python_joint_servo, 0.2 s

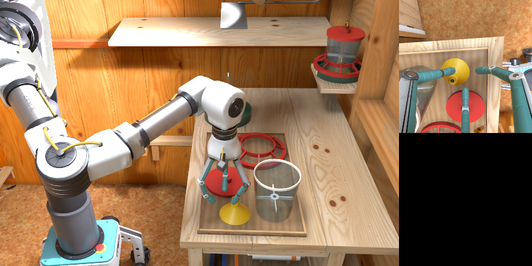R joints 49 56 -49 104 70 -99 -101, 550 -370 91, 0 1 -100, -75 66 0, 48, tips 0 -31 199, 26 15 199, -26 15 200. Torso joints 447. Base. Camera 449 -1154 840, 4 82 -57, 100 -7 -2
arm.servo_j([0.854, 0.986, -0.861, 1.821, 1.221, -1.726, -1.757])
arm.gripper.move(0.048)
arm.move_thumb(0.000, -0.031, 0.199)
arm.move_index(0.026, 0.015, 0.199)
arm.move_middle(-0.026, 0.015, 0.200)
torso.move(0.447)
base.move(0.000, 0.000, 0.000)

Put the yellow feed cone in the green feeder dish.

arm.servo_j([0.899, 0.917, -0.852, 1.746, 1.204, -1.778, -1.553])
arm.gripper.move(0.060)
arm.move_thumb(0.000, -0.036, 0.199)
arm.move_index(0.032, 0.018, 0.199)
arm.move_middle(-0.032, 0.018, 0.200)
